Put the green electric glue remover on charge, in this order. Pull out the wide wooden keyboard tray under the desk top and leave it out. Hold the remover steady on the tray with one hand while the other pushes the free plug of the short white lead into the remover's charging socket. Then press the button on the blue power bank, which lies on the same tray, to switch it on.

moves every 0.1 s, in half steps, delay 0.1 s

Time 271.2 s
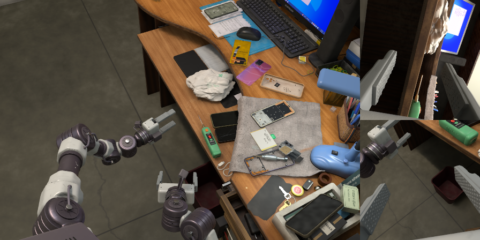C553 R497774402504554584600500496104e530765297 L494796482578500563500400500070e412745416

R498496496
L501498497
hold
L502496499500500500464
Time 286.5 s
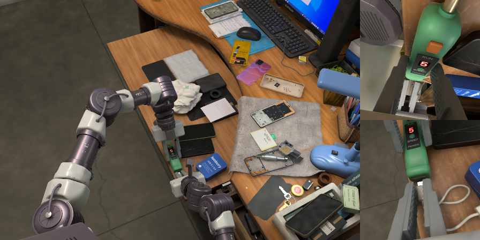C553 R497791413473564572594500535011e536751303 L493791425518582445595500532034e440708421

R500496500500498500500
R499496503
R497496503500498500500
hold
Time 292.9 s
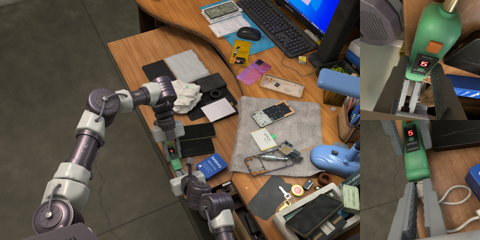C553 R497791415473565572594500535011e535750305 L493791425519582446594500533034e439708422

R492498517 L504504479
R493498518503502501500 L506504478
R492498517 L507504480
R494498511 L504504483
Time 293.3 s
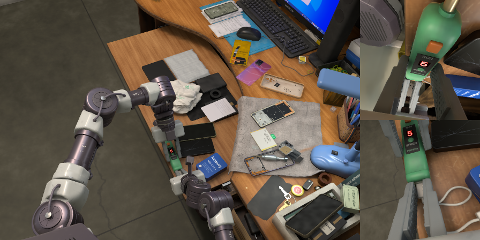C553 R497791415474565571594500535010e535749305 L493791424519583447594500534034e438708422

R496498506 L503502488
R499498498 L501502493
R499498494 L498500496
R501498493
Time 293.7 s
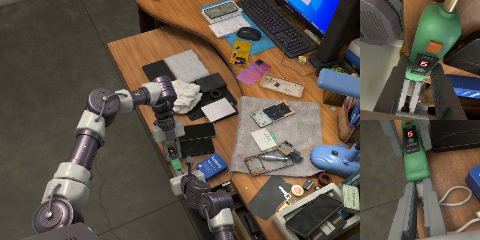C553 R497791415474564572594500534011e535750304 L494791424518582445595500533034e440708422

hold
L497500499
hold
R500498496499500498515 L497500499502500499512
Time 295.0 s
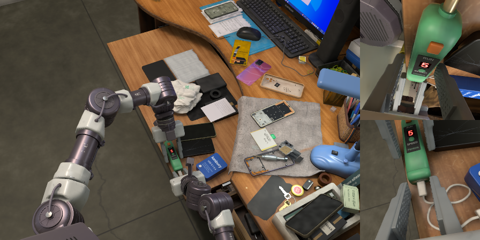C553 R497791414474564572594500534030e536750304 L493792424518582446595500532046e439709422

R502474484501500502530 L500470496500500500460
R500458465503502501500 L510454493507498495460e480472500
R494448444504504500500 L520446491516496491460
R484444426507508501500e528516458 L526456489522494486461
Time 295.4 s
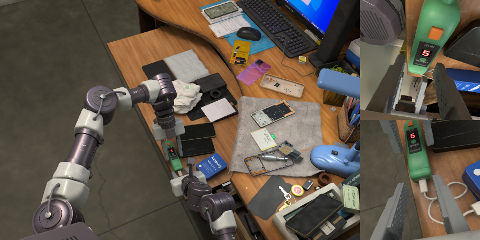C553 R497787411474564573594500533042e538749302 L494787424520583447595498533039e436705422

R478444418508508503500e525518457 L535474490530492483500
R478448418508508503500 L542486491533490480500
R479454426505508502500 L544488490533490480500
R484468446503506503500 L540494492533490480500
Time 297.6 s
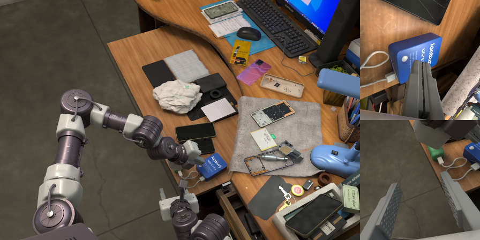C553 R491771388480558579597500525060e546751291 L521783419563574522570433524000e420712423

L500498500
hold
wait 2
L499506498
L499516498
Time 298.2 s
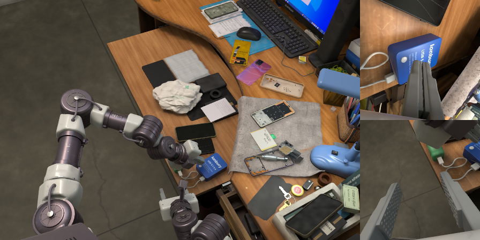C553 R491771388480558579597500525060e546751291 L522783419563574522570433524000e420712423

L499522498
L499522498
L500518496
L500512496e508500499
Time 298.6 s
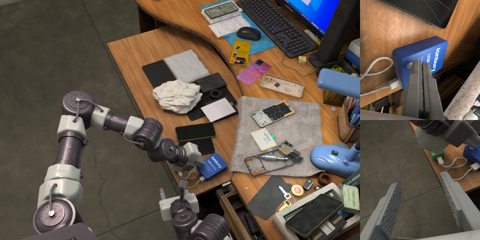C553 R491771388480558579597500525060e546751291 L521788419563574522570433525000e420714423

L498506496
hold
hold
hold
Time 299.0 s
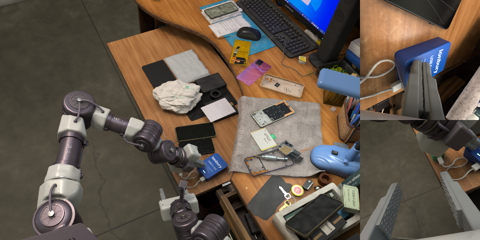C553 R491771388480558579597500525060e546751291 L522789419564574522570433524000e420714423

L497496499499500503500
L495484498498500505540
L487462499498500505540
L473444503497500508540
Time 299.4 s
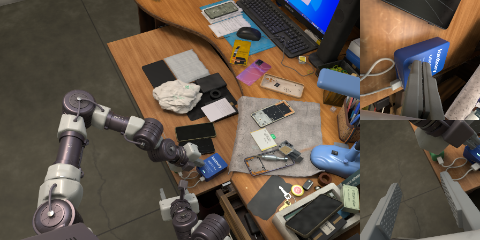C553 R491771388480558579597500525060e546751291 L521786419562576521571435525006e420711423

L447438508498500510540
L425444512497500512540
R499498498 L413452515497500512537
L413454515496500510500
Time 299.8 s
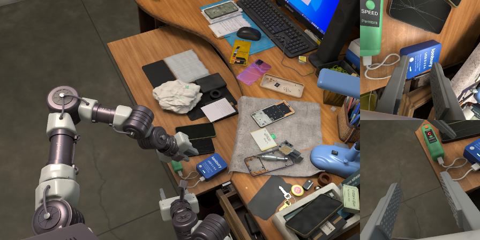C553 R491771388480558579597500525060e546751291 L507774422556581520576441527041e409706421

L419456513496500510500
L431462512496500510500
L451474508
L469484504500500504500
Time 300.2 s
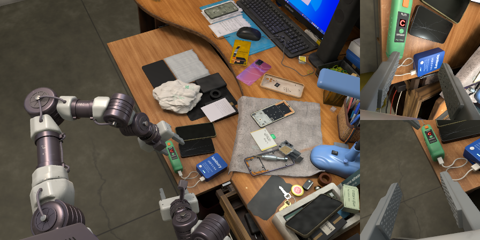C553 R491771388480558579597500525060e546751291 L493767425551584517579446528060e397706419

L485492500
hold
hold
hold
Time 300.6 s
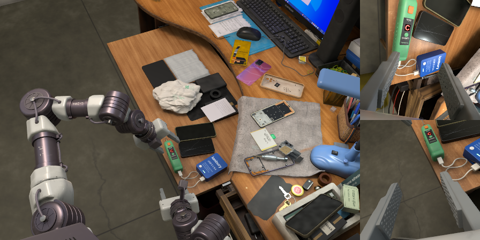C553 R491771388480558579597500525060e547751291 L491766425550585517580447528060e396706418

hold
hold
hold
hold
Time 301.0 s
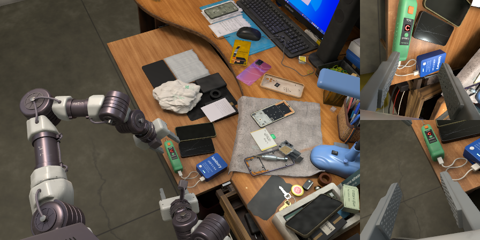C553 R491771388480558579597500525060e546751291 L491766425550585518580447528060e396706418

hold
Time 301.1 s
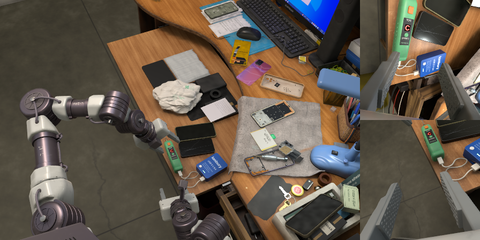C553 R491771388480558579597500525060e546751291 L491766425550585518580447528060e396706418

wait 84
L499496498
hold
hold
hold
hold
hold
hold
hold
hold
hold
hold
hold
hold
hold
hold
hold
hold
hold
hold
hold
hold
hold
hold
hold
hold
hold
hold
hold
hold
hold
hold
hold
hold
hold
hold
hold
hold
hold
hold
hold
hold
hold
hold
hold
hold
hold
hold
hold
hold
hold
hold
hold
hold
hold
hold
hold
hold
hold
hold
hold
hold
done
